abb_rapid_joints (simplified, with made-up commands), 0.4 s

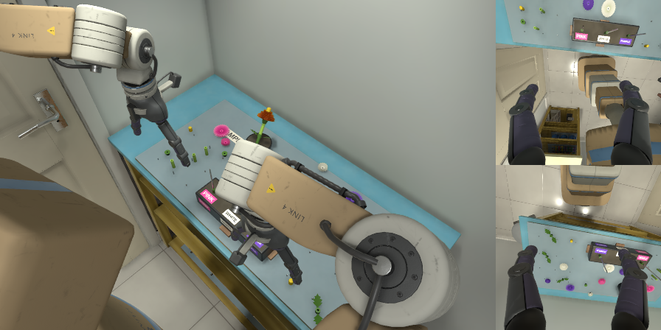R joints 125 4 -105 101 -70 31 99, 339 -72 257, 0 0 -100, 0 100 0, 126, tips 0 -74 146, 0 74 147. L joints 146 22 -126 100 -71 47 -110, 376 231 347, 0 0 -100, 0 -100 0, 126, tips 0 75 146, 0 -74 147. Torso joints 545. Base. Camera 92 -255 917, 48 41 -78, 61 -79 -4
T_ROB_R: MoveAbsJ [125.2,3.7,-105.3,101.4,-70.2,31.0,98.6], v10, fine, tool0;
T_ROB_R: g_MoveTo 126.1;
T_ROB_R: Set_thumb [0.0,-74.4,146.1];
T_ROB_R: Set_index [0.0,73.6,146.8];
T_ROB_L: MoveAbsJ [145.5,21.6,-125.8,100.3,-70.6,46.9,-109.5], v10, fine, tool0;
T_ROB_L: g_MoveTo 126.1;
T_ROB_L: Set_thumb [0.0,74.6,146.0];
T_ROB_L: Set_index [0.0,-74.0,146.6];
Set_torso [544.6];
Set_base [0.0,0.0,0.0];

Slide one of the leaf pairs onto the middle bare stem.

T_ROB_R: MoveAbsJ [125.8,4.0,-106.4,100.3,-69.8,32.7,90.9], v20, fine, tool0;
T_ROB_R: g_MoveTo 107.8;
T_ROB_R: Set_thumb [0.0,-62.4,146.1];
T_ROB_R: Set_index [0.0,61.6,146.8];
T_ROB_L: MoveAbsJ [145.3,21.7,-125.8,100.1,-69.5,44.9,-110.9], v20, fine, tool0;
T_ROB_L: g_MoveTo 108.4;
T_ROB_L: Set_thumb [0.0,62.6,146.0];
T_ROB_L: Set_index [0.0,-62.0,146.6];
